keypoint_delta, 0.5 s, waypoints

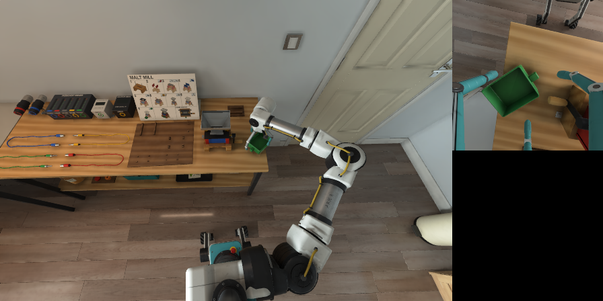R 173 879 531, 0 100 1, -96 0 29, 137, tips 0 -75 199, 64 37 200, -65 38 199. Base. Camera 978, 0 88 47, 100 0 0

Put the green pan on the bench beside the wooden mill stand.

R518517514505500506492500493t500500500i500500500m500500500 B500500500
